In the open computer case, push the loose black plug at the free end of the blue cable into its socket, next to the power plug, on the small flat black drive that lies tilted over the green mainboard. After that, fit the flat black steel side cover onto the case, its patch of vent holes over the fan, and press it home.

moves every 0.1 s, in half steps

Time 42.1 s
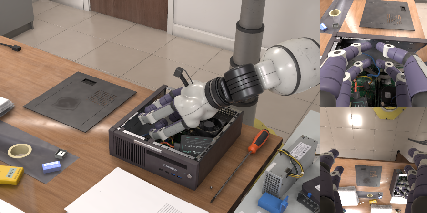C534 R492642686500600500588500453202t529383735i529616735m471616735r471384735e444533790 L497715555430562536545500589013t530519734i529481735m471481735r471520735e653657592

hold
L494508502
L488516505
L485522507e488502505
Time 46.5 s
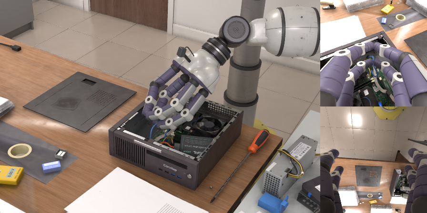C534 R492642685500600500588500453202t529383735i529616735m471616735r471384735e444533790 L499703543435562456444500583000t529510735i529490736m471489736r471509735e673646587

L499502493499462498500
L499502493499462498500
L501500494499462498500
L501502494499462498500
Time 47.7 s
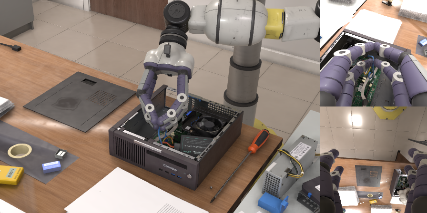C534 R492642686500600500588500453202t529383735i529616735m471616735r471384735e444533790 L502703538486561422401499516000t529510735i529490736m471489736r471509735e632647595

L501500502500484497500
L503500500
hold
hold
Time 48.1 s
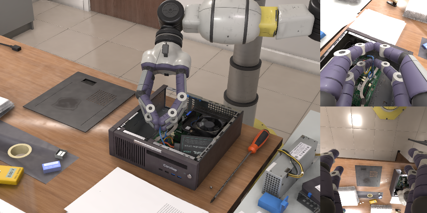C534 R492642685500600500588500453202t529383735i529616735m471616735r471384735e444533790 L502703538490561422401500512000t529510735i529490736m471489736r471509735e628646596

hold
hold
hold
hold
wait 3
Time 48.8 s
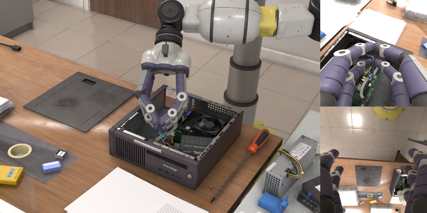C534 R492642685500600500588500453202t529383735i529616735m471616735r471384735e444533790 L502703538491562422401500512000t529510735i529490736m471489736r471509735e628646596

hold
hold
hold
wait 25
L499498496510500499500e501474494
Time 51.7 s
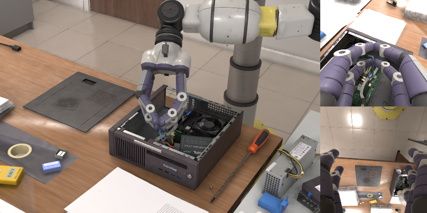C534 R492642685500600500588500453202t529383735i529616735m471616735r471384735e444533790 L502703538491562422401500512000t529510735i529490736m471489736r471509735e628646596

L497498490520502496500e498452491
L497496487526502497500e499458493
L498498488526500497500e494482499
L498498486524502498500e494488499
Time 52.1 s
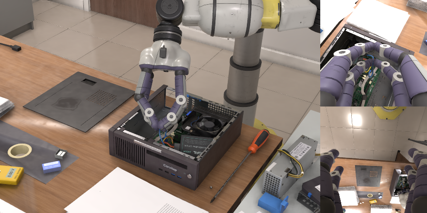C534 R492642686500600500588500453202t529383735i529616735m471616735r471384735e444533790 L501703536492575434401501513000t529510735i529490736m471489736r471509735e626638595

L497500487524502498500
L498498488524502498500
L498498488524502498500
L498500488522502498500
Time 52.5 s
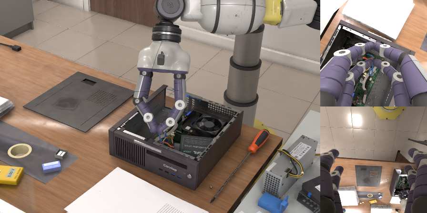C534 R492642685500600500588500453202t529383735i529616735m471616735r471384735e444533790 L501704534493586450401500514000t529510735i529490736m471489736r471509735e624636596

L498502488522500498500
L497502487522500498500
L497500487522502498500
L498502488522502498500
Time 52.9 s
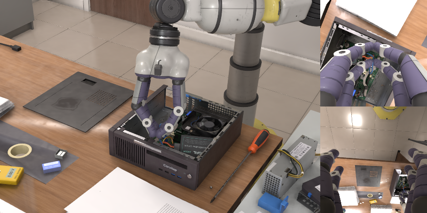C534 R492642685500600500588500453202t529383735i529616735m471616735r471384735e444533790 L501705532495594466401500515000t529510735i529490736m471489736r471509735e617634599

L498500488519500497500
L498500494512500498500
hold
hold
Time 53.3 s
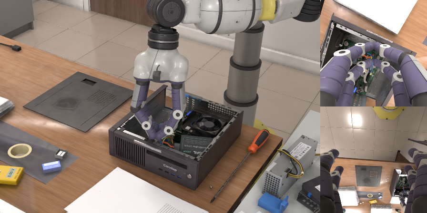C534 R492642686500600500588500453202t529383735i529616735m471616735r471384735e444533790 L500705532496596474401500516000t529510735i529490736m471489736r471509735e611632602

hold
hold
hold
hold
hold
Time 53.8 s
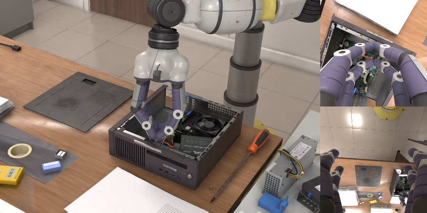C534 R492642685500600500588500453202t529383735i529616735m471616735r471384735e444533790 L501705531496596473401500515000t529510735i529490736m471489736r471509735e612632601

hold
hold
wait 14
Rt500503500i500497500m500497500r500503500 Lm500525488
Rt500512500i500488500m500488500r500512500 Lt500488494i500519490m500519490r500483491
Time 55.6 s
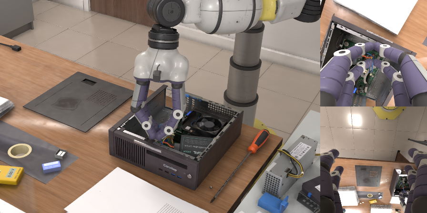C534 R492642685500600500588500453202t529384735i529616735m471616735r471385735e444533790 L501705531496596473401500515000t529510735i529490736m471489736r471509735e612632601

Lt500501497i500503495m500503495r500498496
Rt500509499i500489499m500489499r500511499 Lt500512499i500489498m500490498r500512499
Rt500506500i500489500m500489500r500511500 Lt501513500i500486500m500487500r500515501
Rt500505500i500489500m500489500r500511500 Lm500487501r500516502
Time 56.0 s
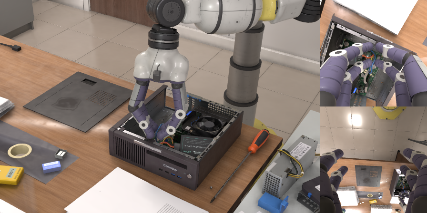C534 R492642685500600500588500453175t529398734i529599735m471599735r471401735e444533790 L501705531496596473401500515012t529520734i529482734m471481734r471518734e612632601

Rt500506500i500488500m500488500r500512500 Lm500493501r500506501
Rt500507500i500489500m500489500r500511500 Lt500501500m500499500
Rt500508500i500488500m500488500r500512500
Rt500509500i500488500m500488500r500512500 Lr500499500
